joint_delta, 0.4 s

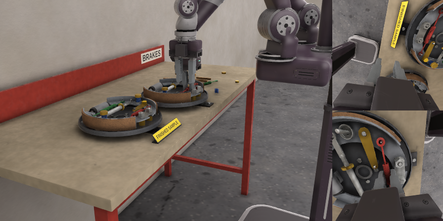R joints -45 51 14 72 3 44 126, 402 162 918, -4 2 -100, -99 -11 4, 16. L joints 40 14 12 125 1 29 56, 292 384 1014, 1 0 -100, 99 13 1, 32. Torso joints 752. Base. Camera -231 1315 1269, 51 -80 -32, -84 -54 -2

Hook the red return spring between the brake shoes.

R482498485484497523521500 L501501500499500500500500
